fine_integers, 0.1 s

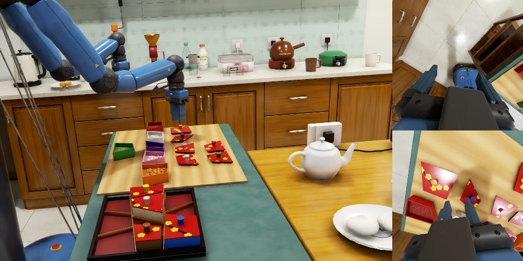R 587 -159 87, -1 0 -100, 11 -99 0, 34. L 555 298 167, 0 0 -100, 0 -100 0, 94. Base. Camera -232 -1492 531, 53 79 -31, 82 -57 -5
58683,-15873,8749,31336,1737,-89,3356,55494,29840,16741,-31407,0,5,9400,0,0,0

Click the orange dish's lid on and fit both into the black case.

61941,-11808,7711,31384,1738,8,3356,55473,29824,16752,-31415,0,4,9400,-2,-2,-1
